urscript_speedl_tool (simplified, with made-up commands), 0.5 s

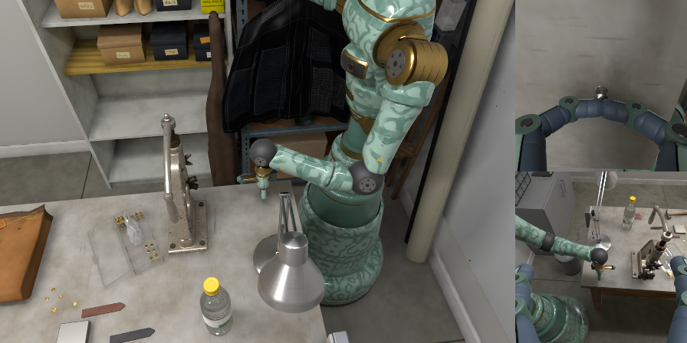R -38 270 848, 17 50 -85, -97 -5 -22, 83, tips 0 -50 96, 0 49 97. L 17 820 615, 0 100 0, -11 0 99, 0, tips 0 4 84, 0 -3 85. Camera 832, 0 76 65, 100 -1 0

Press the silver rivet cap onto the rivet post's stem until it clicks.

right: speedl(in_tool([0.000, 0.000, 0.000, 0.00, 0.00, 0.00]), a=5)
right: rq_move(0)
right: set_thumb([0.000, 0.000, 0.000])
right: set_index([0.000, 0.000, 0.000])
left: speedl(in_tool([-0.002, 0.000, 0.015, 0.00, 0.00, 0.00]), a=5)
left: rq_move(254)
left: set_thumb([0.000, -0.014, -0.010])
left: set_index([0.000, 0.019, -0.015])
